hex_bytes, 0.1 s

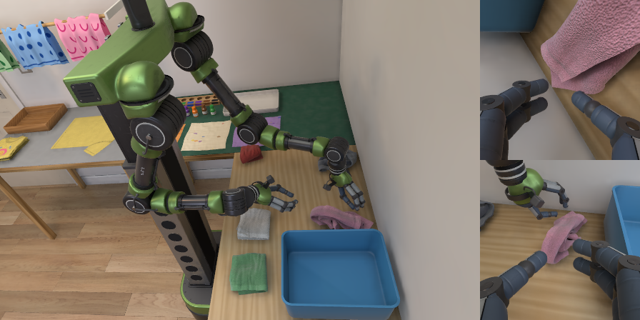R 33 896 756, 86 50 6, 12 -8 -99, 28, tips 0 -23 146, 12 22 146, -12 22 147. L 272 1001 781, 35 70 -62, -35 72 61, 26, tips 0 22 145, 12 -21 146, -12 -21 146. Base. Camera 1062, -11 66 74, 99 17 0

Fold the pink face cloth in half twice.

7FF7FB804800800800C538008008008008008008008008008177F782B7C484B856C688008117FF8007EB7FF8007E57FF800800800
